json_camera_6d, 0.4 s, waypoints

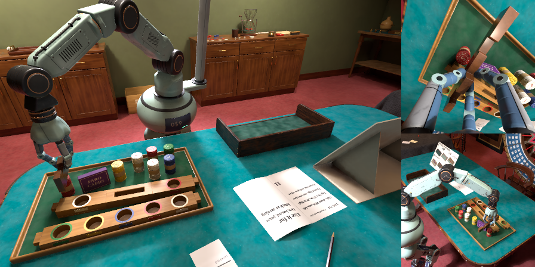R -418 87 689, 1 86 51, 92 -20 32, 17, tips 0 -14 149, 14 12 147, -13 12 147. Base. Camera 558, -2 -86 -51
{"arm": {"position": [-0.418, 0.087, 0.689], "rotation": [-0.381, -0.464, 0.800, 0.925, -0.202, 0.323], "gripper": 0.017, "thumb": [0.000, -0.014, 0.149], "index": [0.014, 0.012, 0.147], "middle": [-0.013, 0.012, 0.147]}, "base": [0.000, 0.000, 0.000]}

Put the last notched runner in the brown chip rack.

{"arm": {"position": [-0.283, 0.051, 0.741], "rotation": [-0.372, -0.472, 0.799, 0.928, -0.200, 0.314], "gripper": 0.002, "thumb": [0.000, 0.011, 0.134], "index": [0.006, -0.005, 0.140], "middle": [-0.006, -0.005, 0.140]}, "base": [0.000, 0.000, 0.000]}
